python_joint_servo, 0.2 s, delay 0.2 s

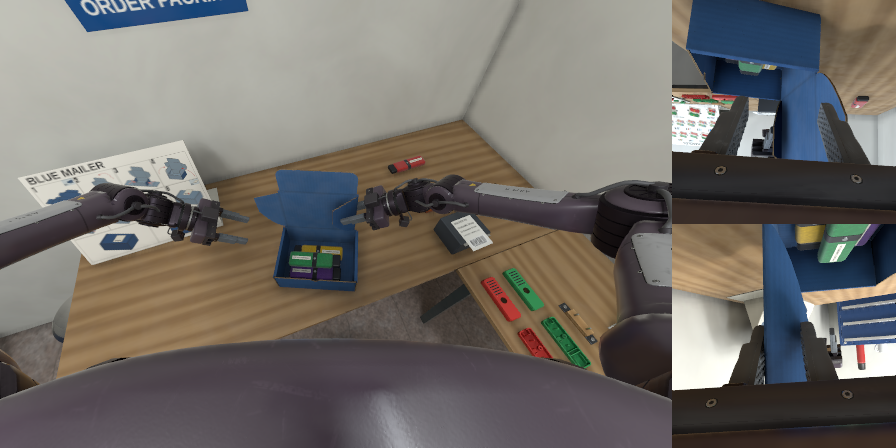R joints 73 41 -111 82 -11 33 55, 525 -27 170, 5 87 -50, -100 6 0, 28. L joints 67 69 -98 85 -34 42 31, 480 260 166, 11 -79 -60, 99 13 1, 59. Torso joints 759. Base. Head 0 57. Camera 125 1 756, 54 0 -84, 0 -100 0
right.servo_j([1.278, 0.720, -1.930, 1.440, -0.187, 0.568, 0.964])
right.gripper.move(0.028)
left.servo_j([1.173, 1.203, -1.718, 1.486, -0.601, 0.734, 0.546])
left.gripper.move(0.059)
torso.move(0.759)
base.move(0.000, 0.000, 0.000)
head.move(0.001, 1.002)

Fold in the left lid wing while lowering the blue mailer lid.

right.servo_j([1.280, 0.713, -1.932, 1.430, -0.188, 0.574, 0.966])
right.gripper.move(0.020)
left.servo_j([1.124, 1.083, -1.618, 1.234, -0.521, 0.878, 0.660])
